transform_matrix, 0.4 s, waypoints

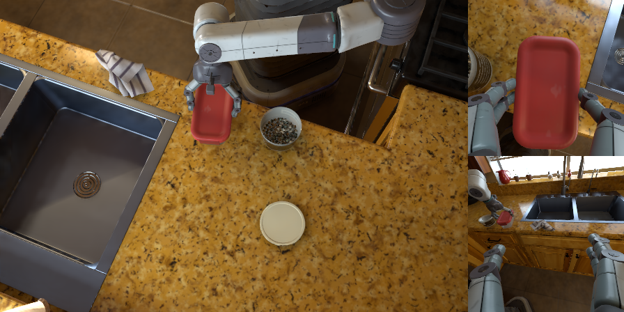R 500 -40 263, 47 76 -45, 83 -55 -6, 126, tips 0 -75 146, 12 74 147, -12 74 147. L 476 511 66, 19 32 -93, 87 -49 1, 91, tips 0 56 146, 12 -52 147, -12 -52 147. Camera 600 1027 1151, -10 -33 -94, -92 40 -4
right matrix: 0.299 0.833 0.466 0.500 0.348 -0.550 0.759 -0.040 0.889 -0.064 -0.454 0.263; gripper: 0.126; thumb: 0.000 -0.075 0.146; index: 0.012 0.074 0.147; middle: -0.012 0.074 0.147
left matrix: 0.446 0.874 0.195 0.476 0.811 -0.486 0.325 0.511 0.378 0.013 -0.926 0.066; gripper: 0.091; thumb: 0.000 0.056 0.146; index: 0.012 -0.052 0.147; middle: -0.012 -0.052 0.147

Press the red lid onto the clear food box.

right matrix: 0.299 0.833 0.466 0.500 0.348 -0.550 0.759 -0.040 0.889 -0.065 -0.454 0.263
left matrix: 0.446 0.874 0.194 0.475 0.813 -0.486 0.320 0.510 0.374 0.015 -0.927 0.051; gripper: 0.076; thumb: 0.000 0.020 0.143; index: 0.012 -0.024 0.145; middle: -0.012 -0.024 0.145
